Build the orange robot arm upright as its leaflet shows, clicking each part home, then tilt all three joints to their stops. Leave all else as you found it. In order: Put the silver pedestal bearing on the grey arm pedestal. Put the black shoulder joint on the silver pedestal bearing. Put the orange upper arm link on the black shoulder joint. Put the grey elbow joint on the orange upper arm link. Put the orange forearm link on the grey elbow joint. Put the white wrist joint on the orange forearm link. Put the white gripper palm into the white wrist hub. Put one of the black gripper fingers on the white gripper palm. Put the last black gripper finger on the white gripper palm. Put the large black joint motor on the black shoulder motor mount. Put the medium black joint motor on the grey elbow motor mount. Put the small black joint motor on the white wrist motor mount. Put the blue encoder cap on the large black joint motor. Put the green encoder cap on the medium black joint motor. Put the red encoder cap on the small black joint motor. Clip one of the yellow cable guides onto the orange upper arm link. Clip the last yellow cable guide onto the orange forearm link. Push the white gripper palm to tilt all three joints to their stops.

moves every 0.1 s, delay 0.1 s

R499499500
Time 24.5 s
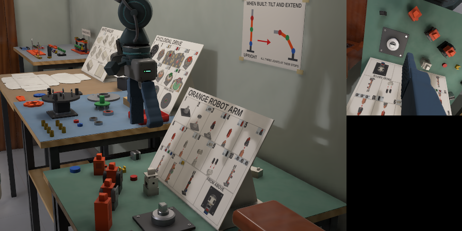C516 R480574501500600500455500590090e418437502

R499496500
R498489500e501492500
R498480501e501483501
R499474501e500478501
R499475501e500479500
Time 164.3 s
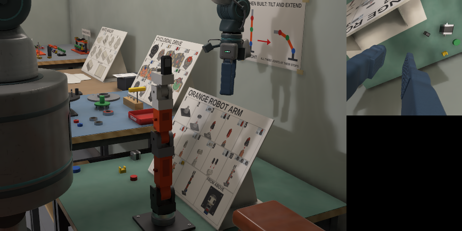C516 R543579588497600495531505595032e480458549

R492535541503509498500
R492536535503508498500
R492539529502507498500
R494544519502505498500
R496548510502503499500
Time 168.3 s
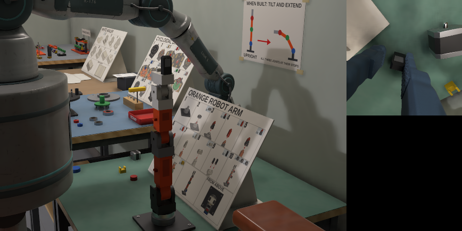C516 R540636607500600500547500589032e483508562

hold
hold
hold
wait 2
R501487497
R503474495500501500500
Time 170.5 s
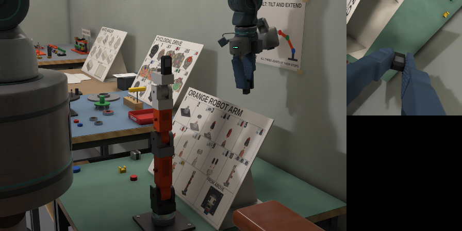C516 R557566572509599505564490577019e480447535

R498457463500505498500
R495458462500505499500
R492460461500505499500
R488463459500506499500
R483465457500506499500
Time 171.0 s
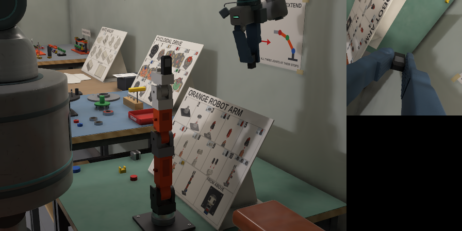C516 R556543552514599506570486570019e470429522

R478469457500506500500
R474473457499506501500
R470477458499506501500
R466481459499506502500
R461486461499506503500
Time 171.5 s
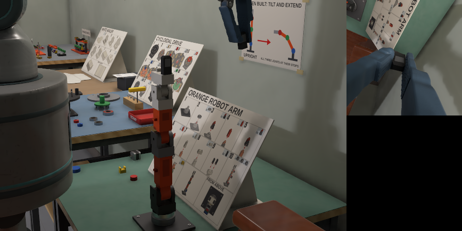C516 R544528529516599505577485562019e454415509

R457490463499506504500
R454494465499506504500
R452497467499506505500
R450500470499506506500
R450503474499506506500
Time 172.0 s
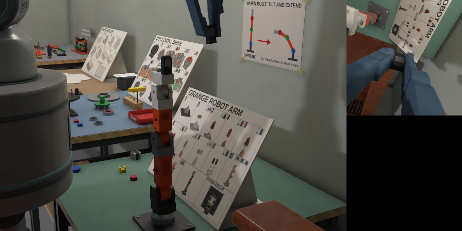C516 R522524510511599503584489553019e436406501

R453504479499505506500
R459505483499504505500
R469504488499503504500
R478503493500502503500
R488501497
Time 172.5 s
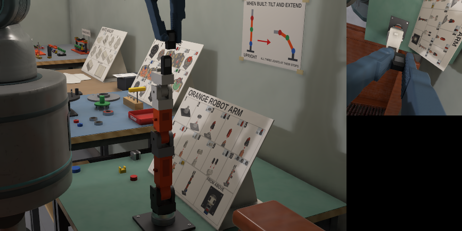C516 R500526499503600502589496546019e423403498

hold
R498499500499500501500
hold
hold
hold
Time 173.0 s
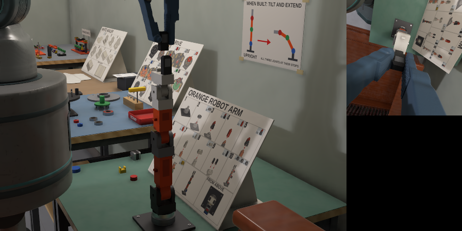C516 R497527498501600501589499545019e423402498

R499499500
hold
R499500501
hold
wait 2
R496504505
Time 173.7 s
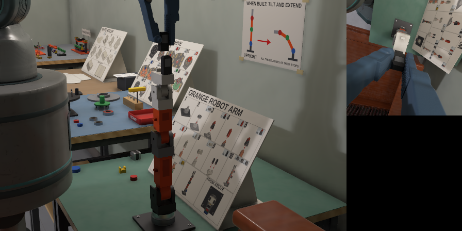C516 R497527499501600501589499545019e423403498

R493511510
R491516513500500499500
R492517514
R494516509
R496512504
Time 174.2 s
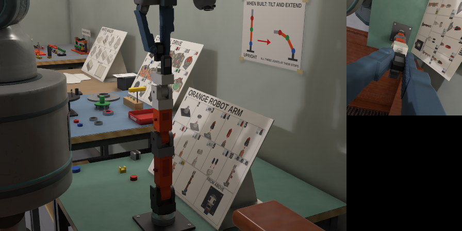C516 R494534504501600501589498545019e425403500

R498506501
R498501500
hold
hold
hold
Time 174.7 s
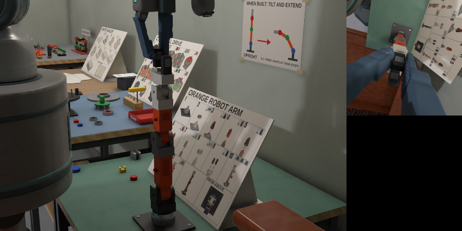C516 R494537505502600501589498545019e428404500

R500500500
R500502500499500500500
R500503500
R499503500
R498504500
R499504499
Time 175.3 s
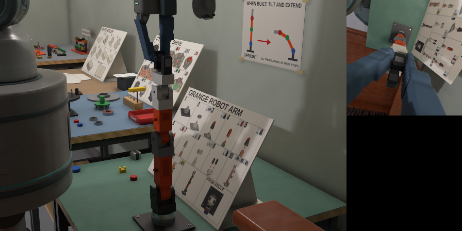C516 R494538505501600501589499545019e429404500

R499504499
R499505499
R499507499
R500508498
R500509498
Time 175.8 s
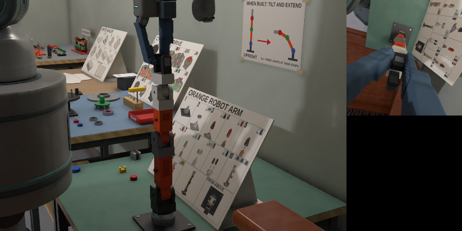C516 R494540505501600500589499545019e431404500

R500511497
R500499499
hold
hold
hold
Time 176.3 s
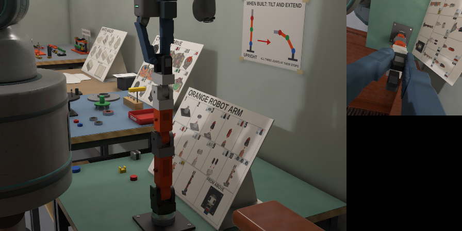C516 R494540504501600500589499545019e431405500

hold
hold
R499499500
hold
R499498500
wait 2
R499498501501500500535
hold
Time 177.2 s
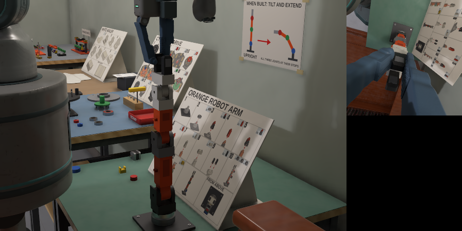C516 R494540504501600500589499545019e431404500

hold
R498499500
hold
hold
hold
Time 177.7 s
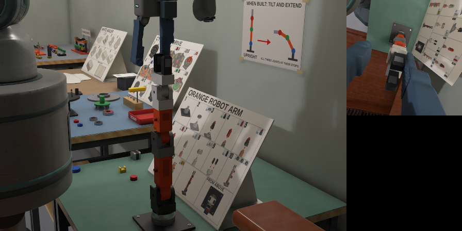C516 R494540504501600501589499545054e431404500

hold
R500490501499500500500
R502481502
R501474502
R500472502500498500500
R504477506500492499500
R509486511500486499500
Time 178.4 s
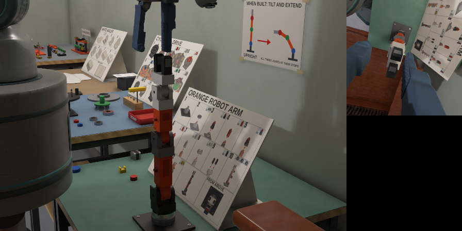C516 R495530505501600500589499546054e424403500

R515495519499478498500
R518502524499471498500
R517506528500467498500
R516509529500466499500
R512513530500466500500
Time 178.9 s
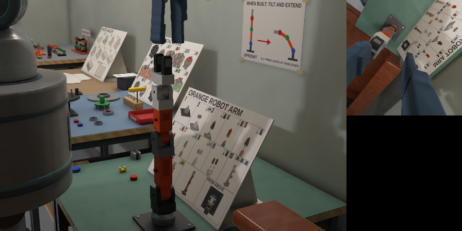C516 R504528515504600500561498579054e429404503

R510516531500466500500
R506520531500466501500
R502523531499466502500
R500525529499467503500
R498525527500470503500
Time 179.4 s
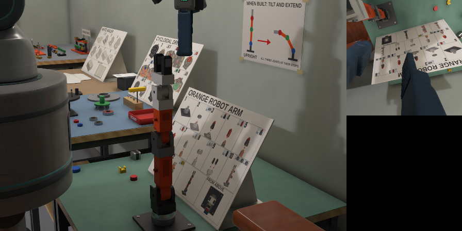C516 R509538531501600500502500600054e442409511

R497523523500474503500
R496520518500479502500
R496515513500485502500
R496509509500489501500
R498504504
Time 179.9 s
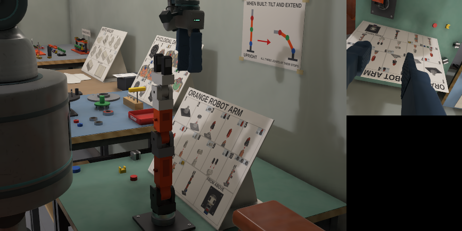C516 R508550543496600497458501591054e452415519

hold
R499499500501500500500
hold
hold
R499499499
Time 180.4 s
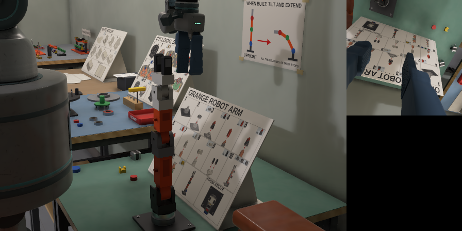C516 R508551544496600498454500589054e452416520

R499503499e502506501
R499510499e502512501
R499513500e502516501
R499510500e501513501
hold
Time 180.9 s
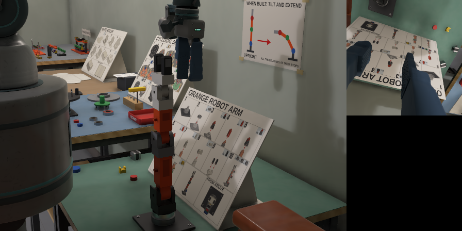C516 R508556544496600498454500589054e453420520

hold
hold
hold
R505500505500494500500
R511500512500487500500
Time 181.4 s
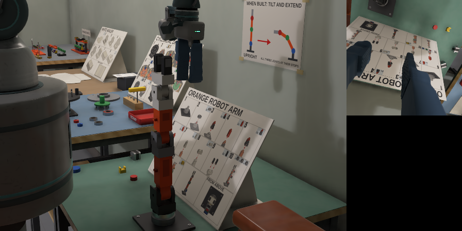C516 R508556544496600498453500588054e452421520

R518502520501479500500
R522504525501472500500
R524506528501469500500
R523507530501468500500
R521508531501467501500
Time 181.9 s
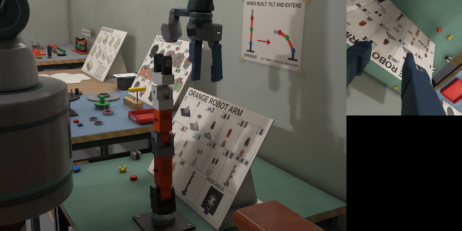C516 R519559556496600497419499558054e459427527

R519509531501467501500
R518510531502467501500
R516511531502467501500
R514513530501467501500
R512515530501467501500
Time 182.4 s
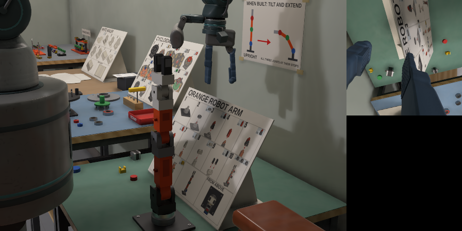C516 R530565573495600496400495500054e468439537

R510516530501467501500
R509517529501467501500
R507519529502468502500
R505520528501468502500
R503521527501467502500
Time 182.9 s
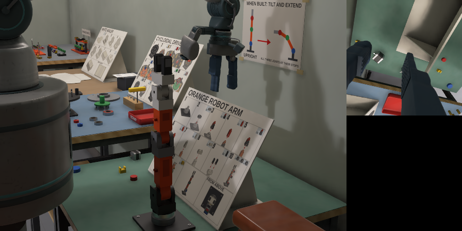C516 R536576591494600494422491438054e475457550

R501522527501467503500
R499524526502467503500
R498525526502467503500
R496525524502468503500
R495525523502468503500
